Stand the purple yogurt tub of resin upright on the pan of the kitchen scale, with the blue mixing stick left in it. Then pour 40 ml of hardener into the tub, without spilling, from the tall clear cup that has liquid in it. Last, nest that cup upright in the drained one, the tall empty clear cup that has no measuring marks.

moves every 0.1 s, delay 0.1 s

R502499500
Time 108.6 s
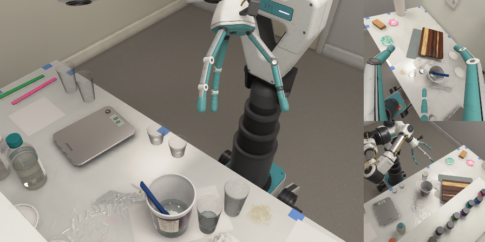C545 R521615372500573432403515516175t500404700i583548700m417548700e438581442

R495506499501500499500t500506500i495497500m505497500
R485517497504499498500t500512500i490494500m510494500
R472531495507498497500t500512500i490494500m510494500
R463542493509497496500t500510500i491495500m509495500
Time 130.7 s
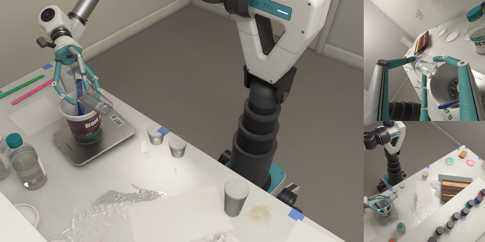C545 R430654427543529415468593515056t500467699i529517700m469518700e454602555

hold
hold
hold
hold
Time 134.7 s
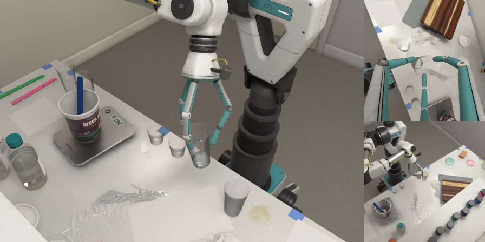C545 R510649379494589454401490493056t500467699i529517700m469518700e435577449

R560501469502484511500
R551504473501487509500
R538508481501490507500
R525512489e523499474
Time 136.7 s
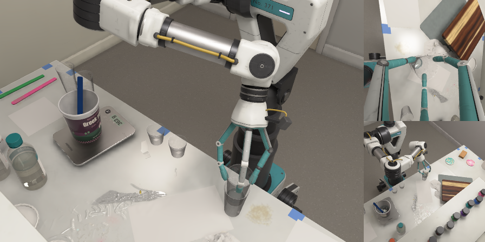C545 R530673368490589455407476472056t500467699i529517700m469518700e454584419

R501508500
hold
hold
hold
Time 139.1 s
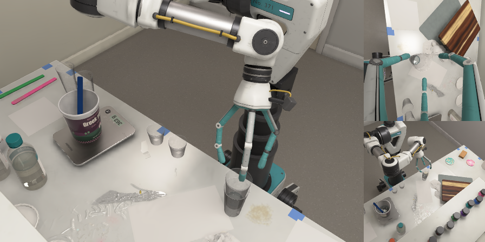C545 R531657372490589455407476472091t500448700i545526700m455526700e453574422

R505463519
R504471515
R503478511e497484510
R503487507
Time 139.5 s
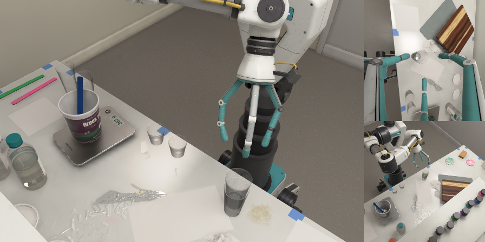C545 R532646378490589455407476472091t500448700i545526700m455526700e453568425

hold
hold
hold
hold
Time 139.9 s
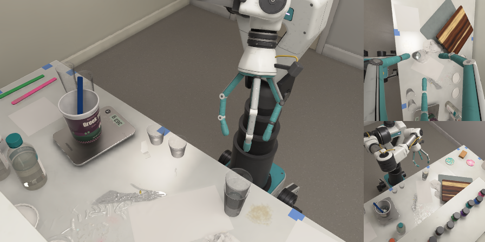C545 R532645379490589455407476472091t500448700i545526700m455526700e454566426

hold
hold
hold
hold
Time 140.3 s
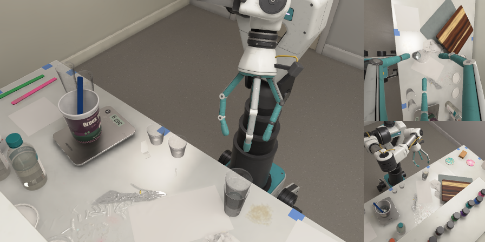C545 R532645379490589455407476472091t500448700i545526700m455526700e454566426

R501499500
hold
hold
hold
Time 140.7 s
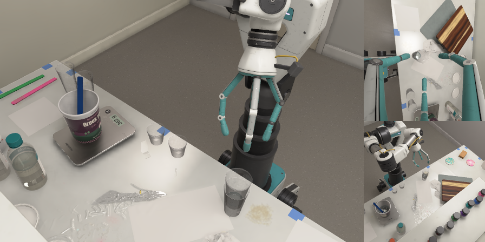C545 R532645379490589455407476472091t500448700i545526700m455526700e454566426

hold
hold
hold
hold
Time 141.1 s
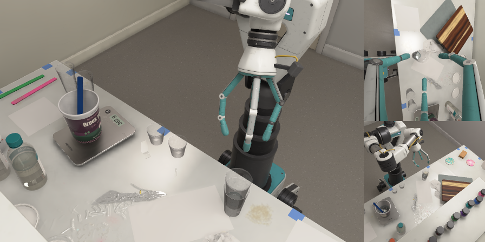C545 R532645379490589455407476472091t500448700i545526700m455526700e453566426

done
